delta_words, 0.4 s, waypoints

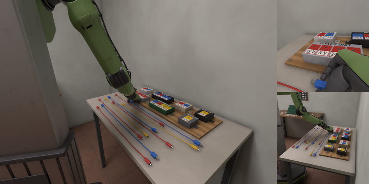R -74 443 966, -42 77 48, 76 0 65, 12, tips 15 27 124, 15 66 125, 6 44 74, -10 40 66. Base. Camera 1258, -1 36 93, 100 2 0

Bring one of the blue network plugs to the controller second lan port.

R left 6 down 2 near 6 ccw 1 open 1t500500500i499500500m500500500r500500500 B500500500
